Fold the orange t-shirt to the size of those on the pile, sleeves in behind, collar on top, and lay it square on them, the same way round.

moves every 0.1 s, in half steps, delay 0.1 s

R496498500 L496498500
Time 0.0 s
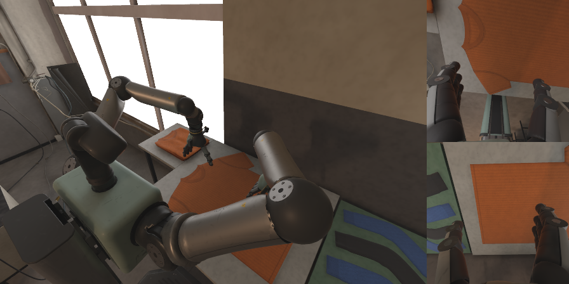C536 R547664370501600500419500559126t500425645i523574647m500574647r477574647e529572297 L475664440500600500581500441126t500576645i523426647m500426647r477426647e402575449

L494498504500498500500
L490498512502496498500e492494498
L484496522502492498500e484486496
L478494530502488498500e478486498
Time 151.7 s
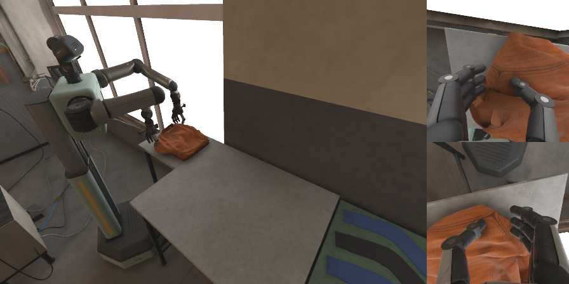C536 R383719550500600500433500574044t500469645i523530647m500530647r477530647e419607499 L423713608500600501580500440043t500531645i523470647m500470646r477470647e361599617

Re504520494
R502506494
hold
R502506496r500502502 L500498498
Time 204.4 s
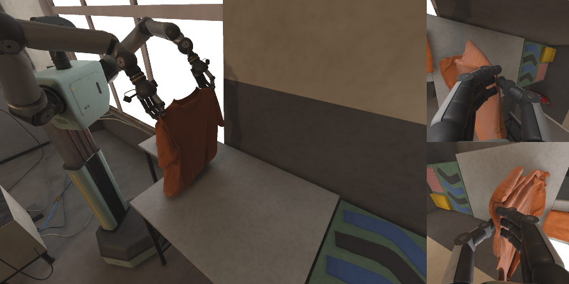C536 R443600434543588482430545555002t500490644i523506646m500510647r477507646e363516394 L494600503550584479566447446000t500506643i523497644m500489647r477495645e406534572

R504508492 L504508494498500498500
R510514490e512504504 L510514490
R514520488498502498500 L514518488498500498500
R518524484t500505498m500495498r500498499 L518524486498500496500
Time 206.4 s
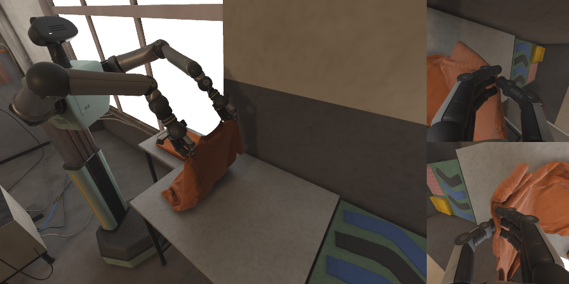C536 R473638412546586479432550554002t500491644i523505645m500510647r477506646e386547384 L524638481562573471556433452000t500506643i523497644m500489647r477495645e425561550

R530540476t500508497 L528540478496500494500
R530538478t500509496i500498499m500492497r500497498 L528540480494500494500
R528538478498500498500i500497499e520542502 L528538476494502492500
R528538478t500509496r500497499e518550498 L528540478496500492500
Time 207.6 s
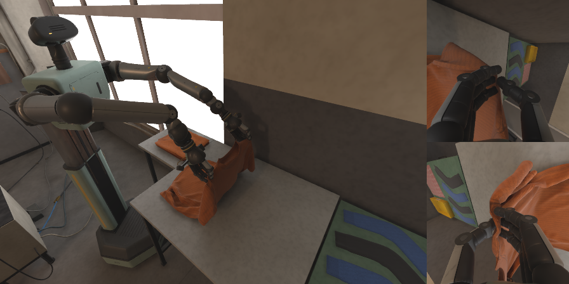C536 R490659400549584476434553552002t500491644i523503645m500510647r477505646e395566385 L541659469568565466549425456000t500506643i523497644m500489647r477495645e427588530

L496500502500500498500
R496496502500500498500r500499500
hold
hold
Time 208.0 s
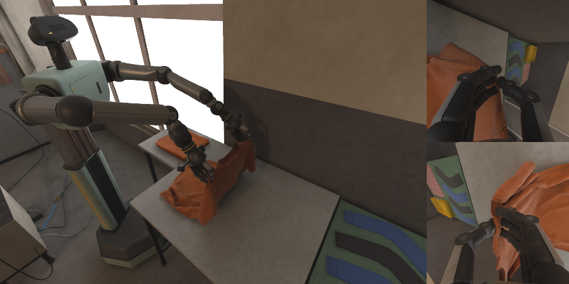C536 R490659400549584476434554552002t500490644i523505645m500510647r477506646e394567384 L541660468569564466549424456000t500506643i523497644m500489647r477495645e427588530

hold
hold
L494498504
R498498502 L494498506
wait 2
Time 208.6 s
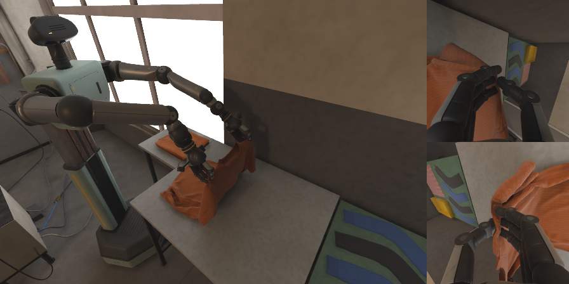C536 R490659400549584476434554552002t500490644i523505645m500510647r477506646e395567384 L541660469569564466549424456000t500506643i523497644m500489647r477495645e427588530

R496498502 L494496504
hold
hold
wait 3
R492496504 L492498506
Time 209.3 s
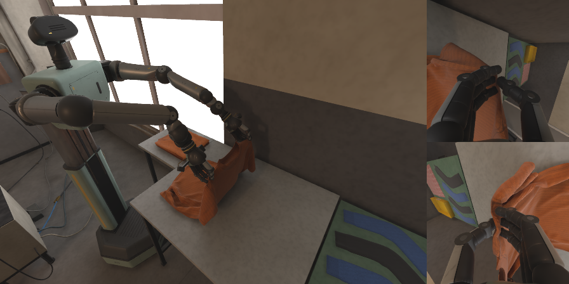C536 R490659400549584476434554552002t500490644i523505645m500510647r477506646e395567384 L541659469569564466549424456000t500506643i523497644m500489647r477495645e428588530

R488496508500500502500 L486498510500500502500
R482498512 L482496514500500504500
R480498516 L478498516502500504500
R476500518500502502500 L476498520502500506500
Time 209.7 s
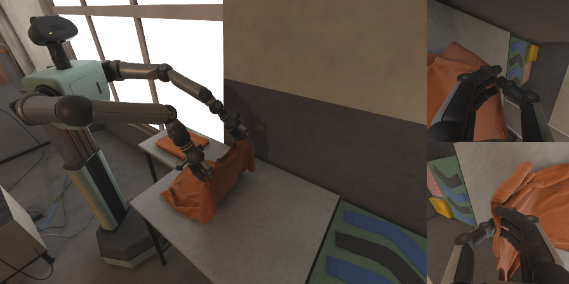C536 R487660402548584476433553552002t500490644i523505645m500510647r477506646e394566384 L538660471567566466550426456000t500506643i523497644m500489647r477495645e428585535

R472500520500502504500 L472500520502502506500
R470502522500500504500 L468502524502502508500
R468504524500500504500 L466504526502500508500
R464508524500500504500 L466506526500500508500
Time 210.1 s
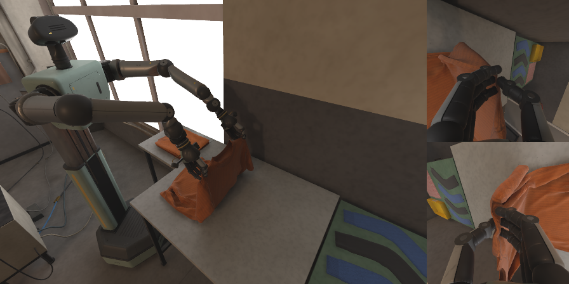C536 R481661407546586476432551553002t500490644i523505645m500510647r477506646e394566384 L532661476563570467554429454000t500506643i523497644m500489647r477495645e428581543

R462510524500500504500 L464510526502502508500
R464516526500502504500 L464514528502502508500
R464522526500502506500 L464520526502502508500
R464528526500500506500 L466526526502500508500
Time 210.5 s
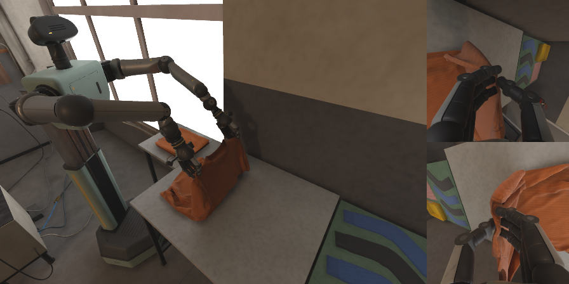C536 R474664412543587476431549553002t500490644i523505645m500510647r477506646e394567384 L524664481559574467558433453000t500506643i523497644m500489647r477495645e428580551

R468530524502500504500 L468530526502500508500
R466534524502500504500e510516512 L466534524502502508500
R468536522500500506500e512514518 L466536524502502508500
R466538524500500506500 L468538524502500508500
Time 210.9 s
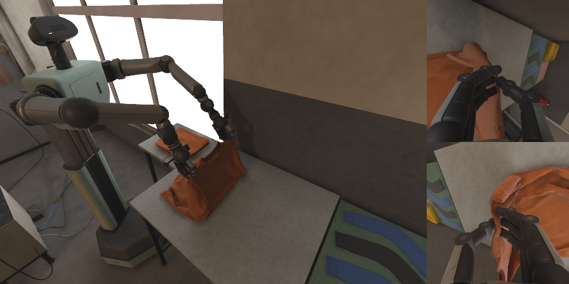C536 R467672417540589476429546554002t500490644i523505645m500510647r477506646e396570386 L517672486554578467561437452000t500506643i523497644m500489647r477495645e427581556

R468538522 L470540524502500508500e500510502
R468542522502500504500 L468540522502502508500e500512504
R470540520502500506500 L470536522502502508500e500524512
R468540522500502506500 L470538524502500508500e498534516
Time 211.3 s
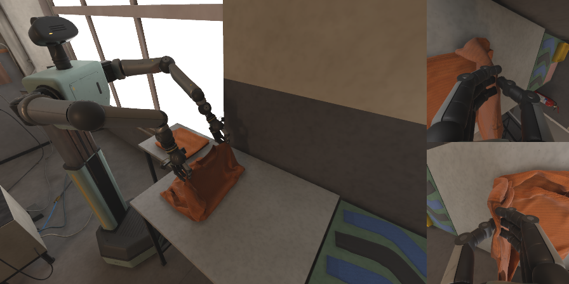C536 R460681422536590477428543554002t500491644i523505645m500510647r477506646e398575388 L511681491549581468564442450000t500506643i523497644m500489647r477495645e427584560

R468538524500502504500 L468540524502500508500e496532516
R466538524502500504500 L468538524502500508500e498520508
R468536520502500504500 L470534522504502506500e498516506
R468534518502500504500 L470532520504502506500e498518506
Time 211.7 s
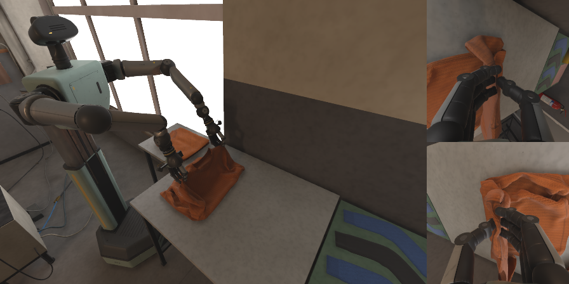C536 R454690427533592477427540555002t500491644i523505645m500510647r477506646e400580391 L505690496544584470567446449000t500506643i523497644m500488647r477495645e426588563

R468536520502500504500 L468536522504500508500e496514506
R468534522502500504500 L470534522504500506500
R468536522502500504500 L468534522504500506500
R470534522502500504500 L470534522504500506500
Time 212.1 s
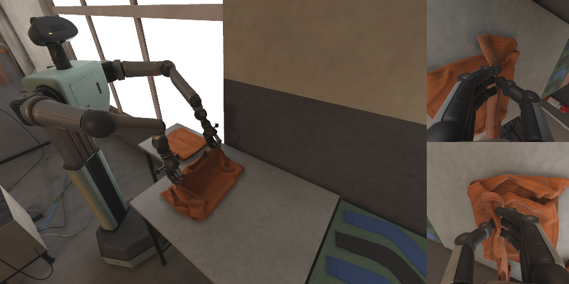C536 R447698432530593479425537555002t500491644i523505645m500510647r477506646e401585394 L498698501540587472570451448000t500506643i523497644m500488647r477495645e425591566

R470534520502500504500 L470536522504500506500
R470536520 L470536522504500506500
R470536520502500504500 L470534520504500506500
R470536520502500504500 L470534520504500508500e494528506
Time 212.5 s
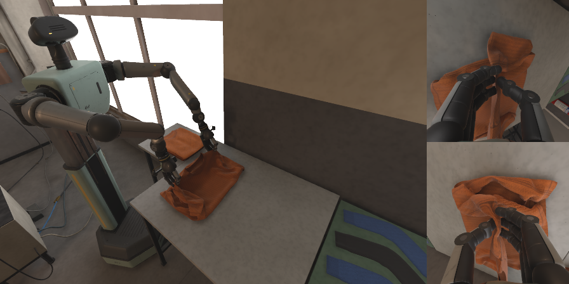C536 R441706437528594480424534556002t500491644i523505645m500510647r477506646e402591397 L492706506536590474572456446000t500506643i523497644m500488647r477495645e424594568

R468536520502500504500 L470536520504500508500e494536506
R468536520502500504500 L472536522504500506500e496526502
R470536520504500504500 L472534522506500506500m500509497
R474532518504500504500 L474530518506500506500
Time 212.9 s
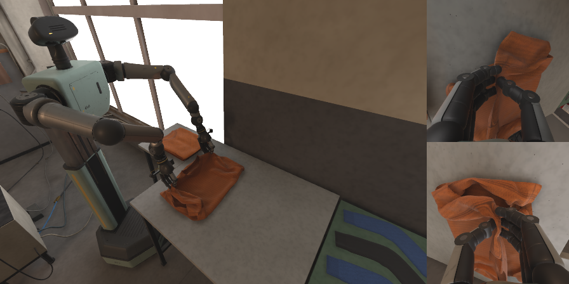C536 R435714441525595482423531556002t500491644i523505645m500510647r477506646e402597399 L486714511531592477574462445000t500506643i523497644m500488647r477495645e423599570

R476530516504500504500 L474528514504500506500
R478526512 L478526514504500504500
R480522510502500502500 L482522512504500504500
R482518510502500502500 L484518510502500504500t500493497
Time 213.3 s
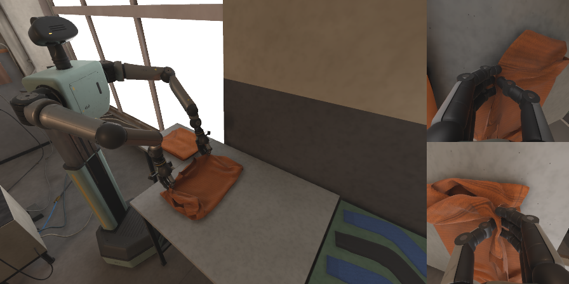C536 R430721444522596483423528557002t500491644i523505645m500510647r477506646e402602401 L481721514527594480576467444000t500506643i523497644m500488648r477495645e423601569

R486514508502500502500 L486514508502500504500
R488512506502500502500 L488512508
R492508504 L492508504
R494504502 L494502502502500500500
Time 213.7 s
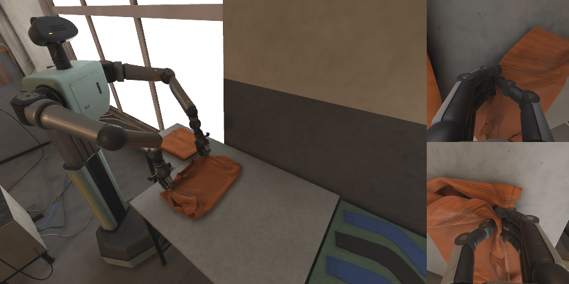C536 R428724446521597485422526557002t500491644i523505645m500510648r477506646e401604402 L479724515525595481576469443000t500506643i523497644m500488648r477495645e422603569

Rt500504499
L498498500
hold
hold
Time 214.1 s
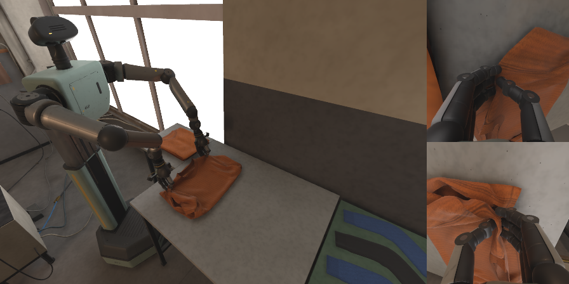C536 R428724446521597485422526557002t500491645i523505645m500510648r477506646e401605402 L479724516525595482576469443000t500506643i523497644m500488648r477495645e422603569

hold
L498496498
L500496496
R498500496
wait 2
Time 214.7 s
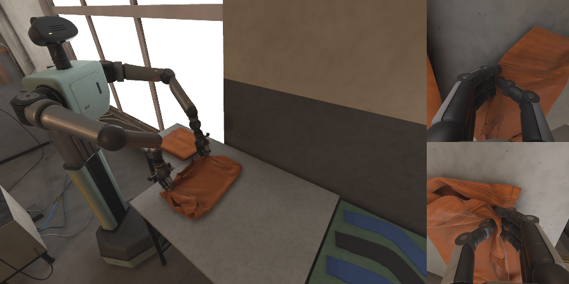C536 R428724446521597485422526557002t500491645i523505645m500510648r477506646e401605402 L479724515525595482576469443000t500506643i523497644m500488648r477495645e423603569

R496498500
hold
R496498500 L496498502
R492498502 L492498504
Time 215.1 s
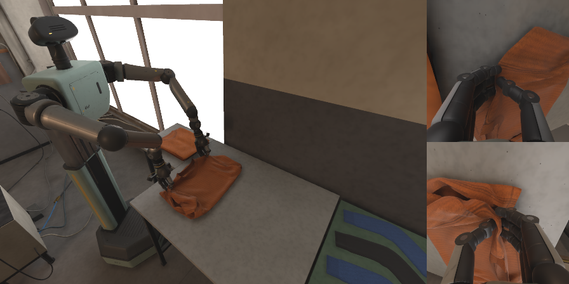C536 R428724446521597485422526557002t500491645i523505645m500510648r477506646e401605402 L479724515525595482576469443000t500506643i523497644m500488648r477495645e423603569

R488498506e504498512 L488498506
R486498510498500498500 L486496508
R484496510 L484496510
R482496510 L484496512
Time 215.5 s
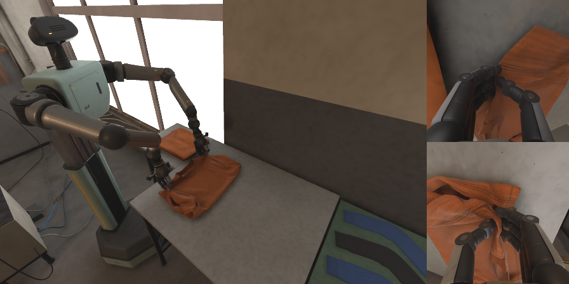C536 R426724448522596484423527557002t500491645i523505645m500510648r477506646e402604404 L476724517525595482576469443000t500506643i523497644m500488648r477495645e422602571

R482498510498500498500 L484496512
R484498510 L484496510
R486498508 L484498508
R486498506500500498500 L488498508
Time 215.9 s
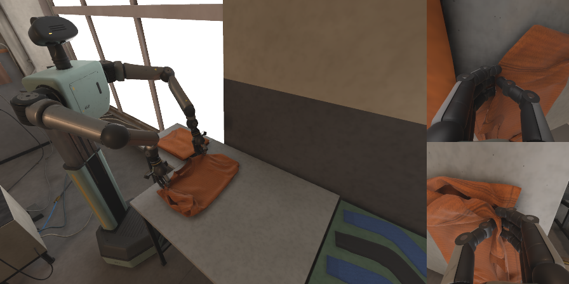C536 R423723450523596483423529557002t500491645i523505645m500510648r477506646e402605406 L473723519525595482576469443000t500506643i523497644m500488648r477495645e421602575

R490498504 L492498504
Le498508500
hold
R498500498
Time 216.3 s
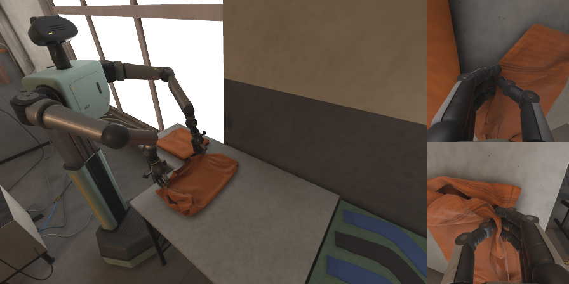C536 R422723451524596483423529557002t500491645i523505645m500510648r477506646e402606406 L473723520525595482576469443000t500506643i523497644m500488648r477495645e420602576

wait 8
Rm500494498
Rt500502499i500502501m500496498r500501500 Lt500496498i500498501m500507497r500499500
Rt500497499i500506501m500500498r500505500 Lt500503500i500493502m500502498r500495501
Rt500493500i500510501m500504499r500508500 Lt500509502i500489503m500498499r500491502
Rt500493500m500505499r500508500 Lt500511502i500489502m500497499r500492502
